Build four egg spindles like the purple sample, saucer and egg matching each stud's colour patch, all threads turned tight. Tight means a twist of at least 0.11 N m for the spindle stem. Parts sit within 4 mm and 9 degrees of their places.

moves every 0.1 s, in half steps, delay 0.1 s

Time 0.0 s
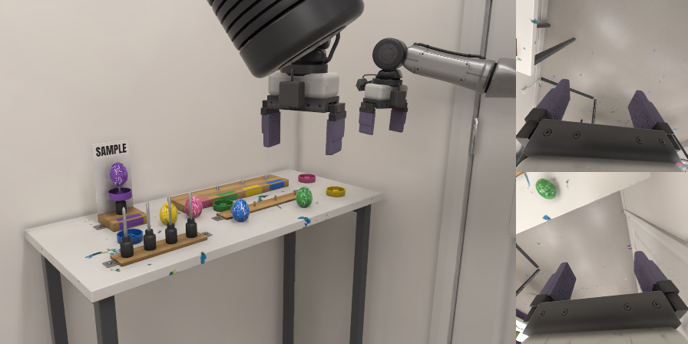C514 R576547530495600501584504555094e649513492 L518536426500600501586501448094e505489344

hold
B501500502
B502500508
B504500516
B507500524
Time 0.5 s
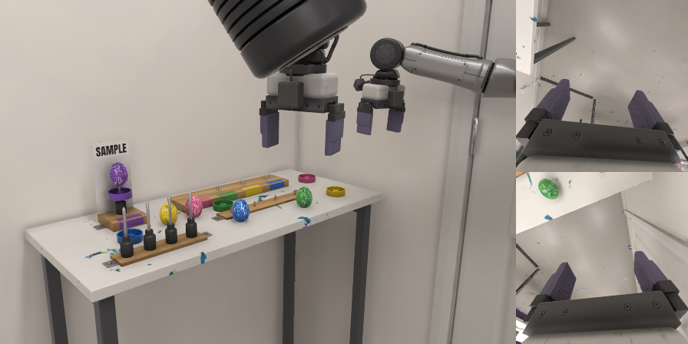C514 R573547530495600501583504556094e648513492 L517536424500600501586501450094e505489343

B509500532
B511499540
B513499546
B516499553
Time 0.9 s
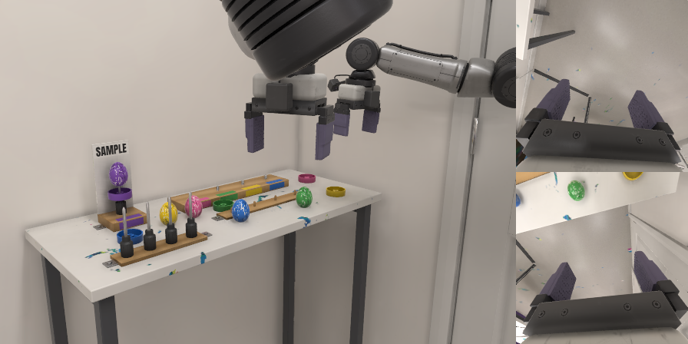C514 R553547525495600500575503566094e632512497 L510536413500600501592501461094e509489331

B518497559
B520496565
B522495570
B523493573
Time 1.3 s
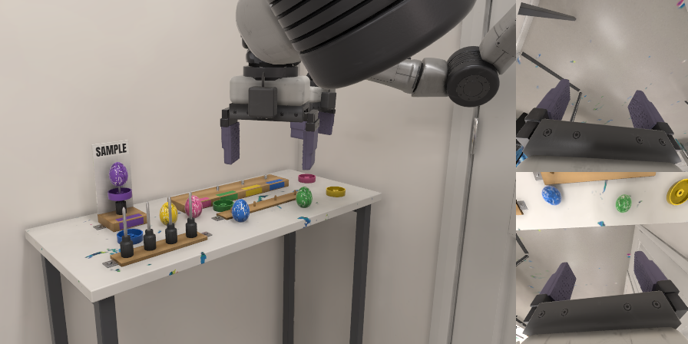C514 R524547514495600499561503579094e606512502 L503536396499600501598501479094e517489315

B524492577
B524490580
B524488582
B525487583
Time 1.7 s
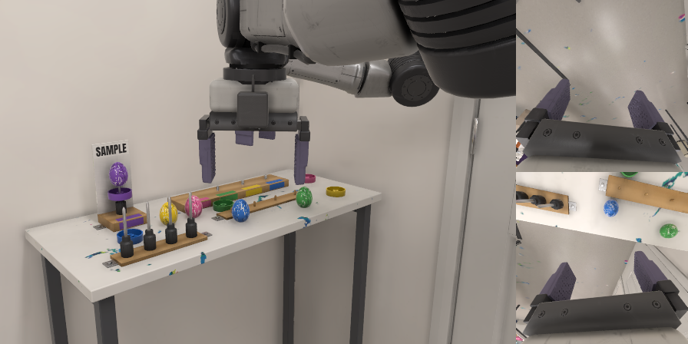C514 R492547495495600498541503591094e575512503 L500536376499600501600501503094e533489300

B524485584
B523483584
B521482582
B519481580
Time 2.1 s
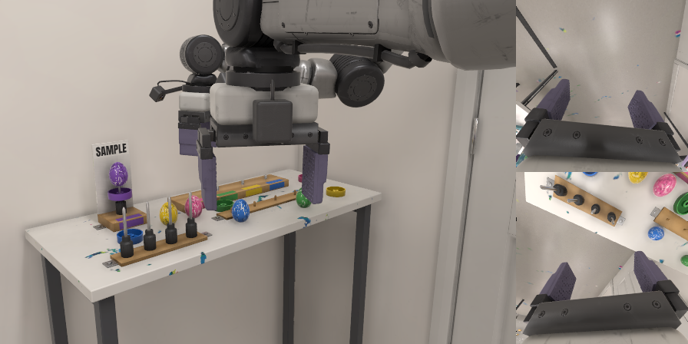C514 R466547470496600497517503598094e545512498 L503536356499600501596501528094e554489292

B517481578
B515482574
B513482569
B511483565
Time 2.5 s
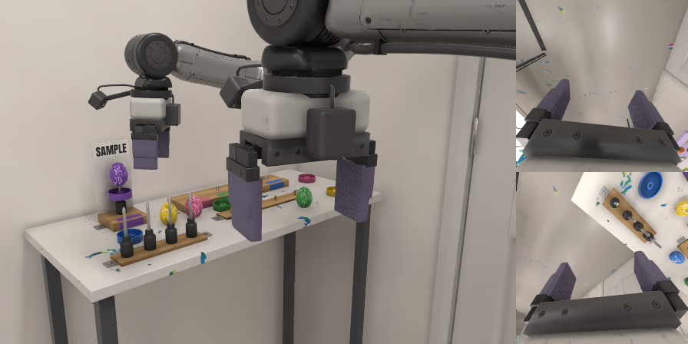C514 R453547447497600497497503600094e526512492 L512536343499600500589501546094e572489290

B509484560
B507486554
B506487547
B505489539
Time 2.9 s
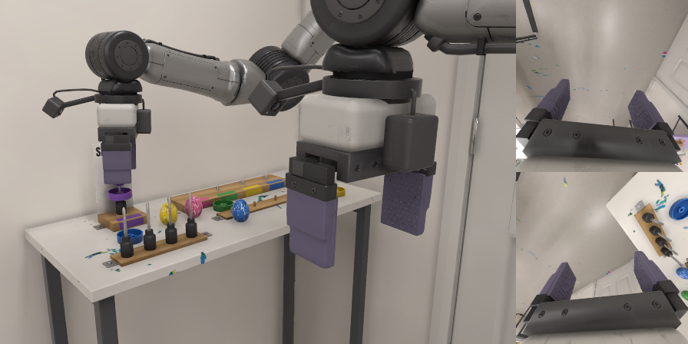C514 R446547426497600496480503598094e510512482 L522536334499600500579501561094e591489292

B503491533
B502494525
B502496517
B501498509
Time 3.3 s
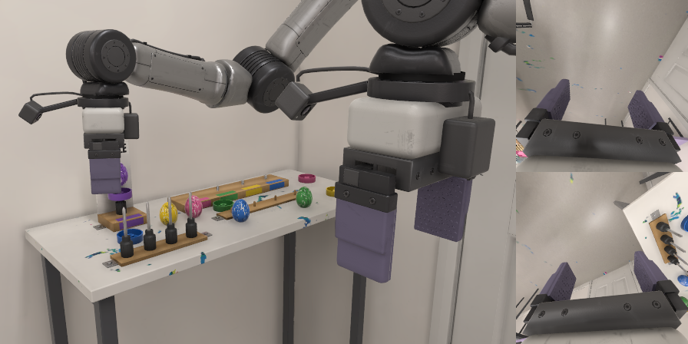C514 R444547414498600496470503595094e501513475 L529536330499600500573501568094e604489296

hold
hold
hold
hold
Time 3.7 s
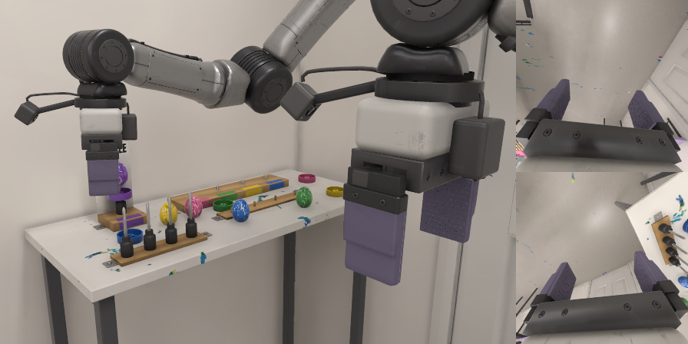C514 R444547414498600496470504595094e501513475 L529536330499600500573501569094e604489296

hold
E498500
E483498
E456495
E421491
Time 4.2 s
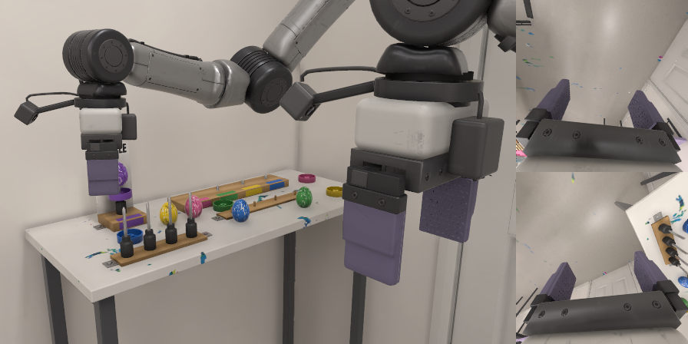C514 R444547414498600496470504595094e501513475 L529536330499600500573501569094e604489296

E390487
E368485
E359484
E365484
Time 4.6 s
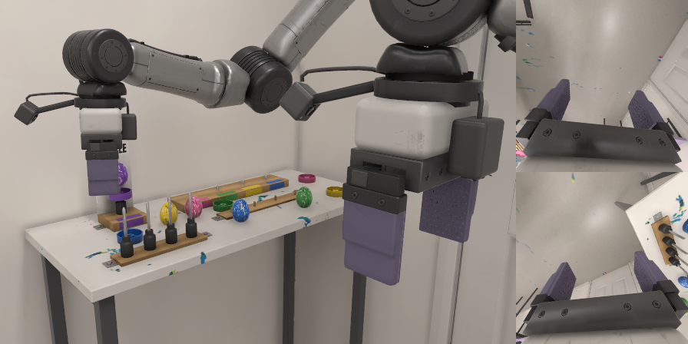C514 R444547414498600496470504595094e501513475 L529536330499600500573501569094e604489296

E384486
E415490
hold
hold
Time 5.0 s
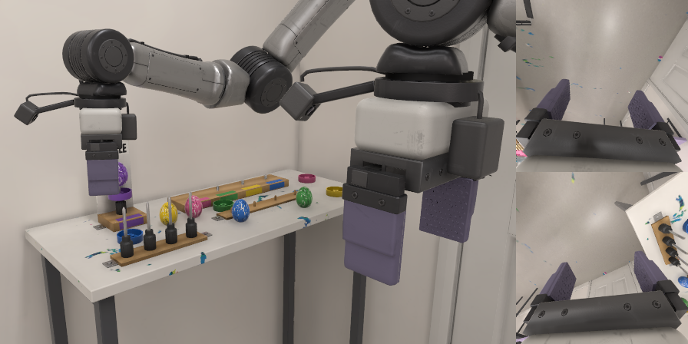C514 R444547414498600496470504595094e501513475 L529536330499600500573501569094e604489296

hold
hold
hold
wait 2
R505494520500518500500
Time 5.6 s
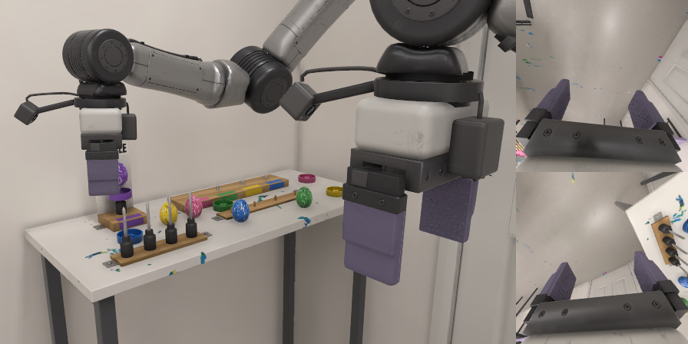C514 R444547414498600496470504595094e501513475 L529536330499600500573501569094e604489296

R511490544500536497496
R515496564500550497500
R516506572500556497481
R517512576500560497500
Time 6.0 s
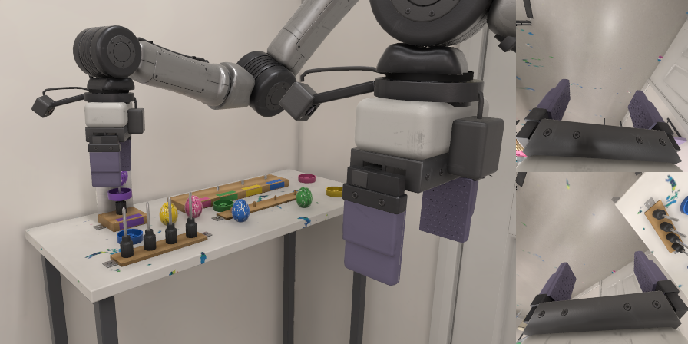C514 R447546424498600496498504600094e506517483 L529536330499600500573501569094e604489296

R516514577500562497467e546528533
R517514576500562497500e547528528
R519516575500562497470e547524528
R516516574500562497500e545522526
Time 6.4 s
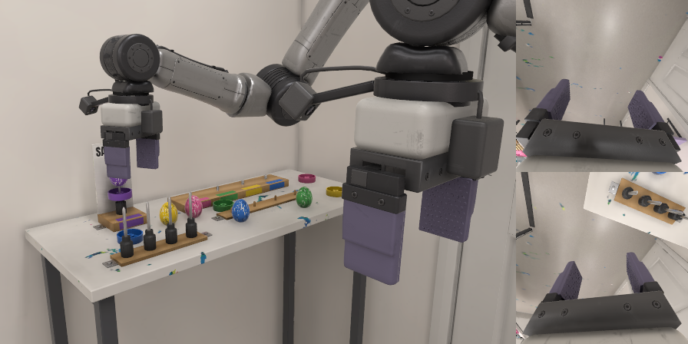C514 R450549440498600497543504590064e516523490 L529536330499600500573501569094e604489296

R516518574502562496474e544520522
R518520573503560497500e544518519
R516518574501560499487e546516518
R516520574501562499500e543516515
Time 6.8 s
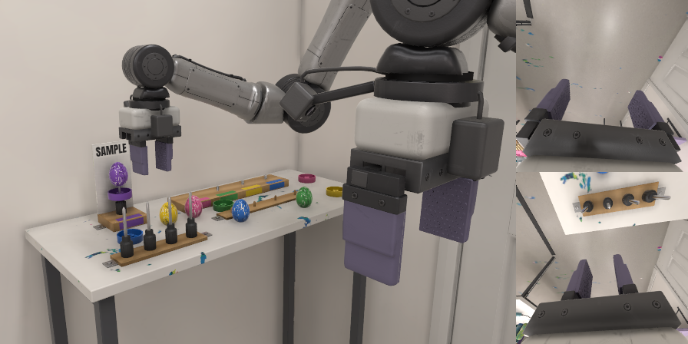C514 R454553457499600498579502561029e526527494 L529536330499600500573501569094e604489296

R516520574501562499500e542514511
R518522573501562499500e541514506
R518524573501560499500e539512505
R518526573501560499500e537510502
